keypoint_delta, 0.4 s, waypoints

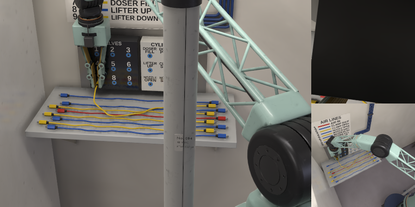R -231 780 1631, 1 100 8, 99 0 -12, 13. Camera 856, -1 48 88, 100 1 0

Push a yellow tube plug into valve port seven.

R501500499484500505514500501
